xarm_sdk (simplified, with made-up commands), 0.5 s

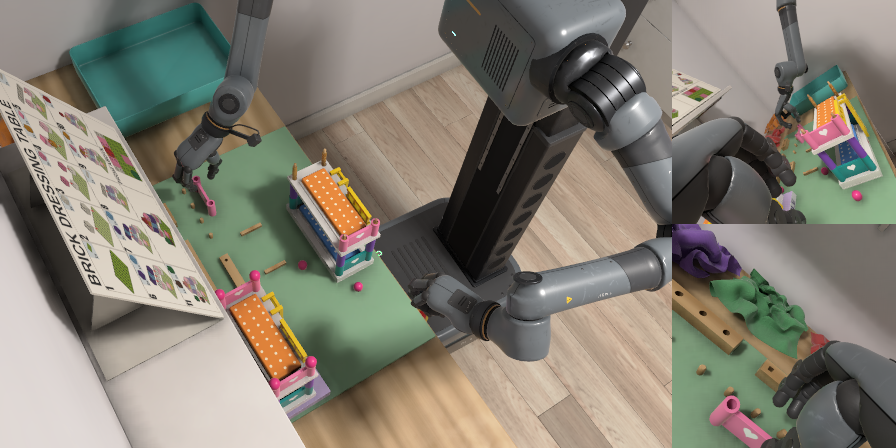R 624 -222 89, 0 0 -100, 100 9 0, 30, tips 17 23 124, 26 70 124, 6 70 125, -13 40 66. L 395 309 247, 12 -32 -94, -36 87 -34, 22, tips 17 -28 124, 25 -67 124, 6 -66 124, -13 -40 66. Base. Camera 860 647 1415, -29 -41 -86, -87 49 6
right.set_servo_cartesian([623.7, -221.7, 89.0, 179.8, 0.1, 95.4])
right.set_gripper_position(267)
right.move_thumb(16.9, 23.4, 123.7)
right.move_index(25.6, 70.2, 124.4)
right.move_middle(5.6, 70.0, 124.9)
right.move_ring(-13.1, 40.3, 66.4)
left.set_servo_cartesian([395.1, 308.9, 247.2, -160.0, -0.4, -157.7])
left.set_gripper_position(197)
left.move_thumb(17.0, -27.7, 123.8)
left.move_index(25.3, -66.6, 124.2)
left.move_middle(5.6, -66.4, 124.2)
left.move_ring(-13.1, -40.1, 66.3)
base.move(0.0, 0.0, 0.0)

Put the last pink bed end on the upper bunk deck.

right.set_servo_cartesian([626.1, -213.3, 44.5, 180.2, 0.1, 94.9])
right.move_thumb(17.0, 23.0, 123.7)
right.move_index(25.6, 70.4, 125.1)
right.move_middle(5.6, 70.5, 125.0)
right.move_ring(-13.1, 40.3, 66.5)
left.set_servo_cartesian([395.1, 308.6, 246.9, -160.0, -0.4, -157.7])
left.move_thumb(16.6, -26.9, 123.0)
left.move_index(25.5, -66.7, 124.2)
left.move_middle(5.6, -67.2, 124.3)
left.move_ring(-13.2, -40.1, 66.2)
